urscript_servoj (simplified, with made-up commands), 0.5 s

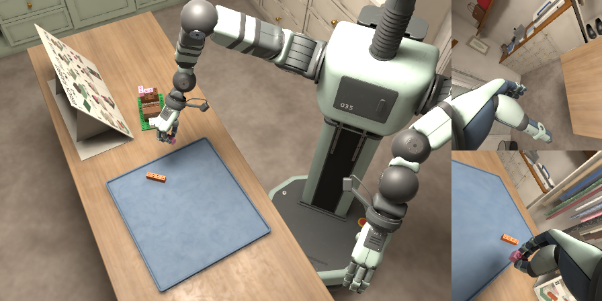R joints 140 42 -65 121 -50 17 -52, 284 -523 131, 0 1 -100, 95 -32 -1, 10, tips 12 26 104, 20 48 106, 4 49 105, -8 36 46. L joints 152 4 31 94 33 -22 -2, 571 92 390, 0 0 -100, -100 0 0, 81, tips 13 10 103, 18 -89 104, 3 -89 105, -11 -90 102. Torso joints 795. Base. Camera 996 -12 1280, -53 -23 -82, -41 91 0
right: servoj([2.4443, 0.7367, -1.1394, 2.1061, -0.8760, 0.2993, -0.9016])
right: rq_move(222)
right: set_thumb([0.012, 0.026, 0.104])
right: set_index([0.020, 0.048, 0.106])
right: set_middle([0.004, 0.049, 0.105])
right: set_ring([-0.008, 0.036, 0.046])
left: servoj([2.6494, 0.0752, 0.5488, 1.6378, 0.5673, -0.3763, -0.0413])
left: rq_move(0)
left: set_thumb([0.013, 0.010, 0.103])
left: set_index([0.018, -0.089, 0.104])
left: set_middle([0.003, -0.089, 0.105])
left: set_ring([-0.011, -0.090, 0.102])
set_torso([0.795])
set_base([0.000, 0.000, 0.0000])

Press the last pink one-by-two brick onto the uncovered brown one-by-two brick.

right: servoj([2.5438, 0.8472, -1.5149, 1.9645, -0.9508, 0.2600, -0.6306])
right: rq_move(255)
right: set_thumb([0.016, 0.046, 0.097])
right: set_index([0.017, 0.034, 0.100])
right: set_middle([0.004, 0.041, 0.101])
left: servoj([2.6486, 0.0747, 0.5486, 1.6367, 0.5673, -0.3762, -0.0415])
set_base([0.000, 0.000, -0.0005])
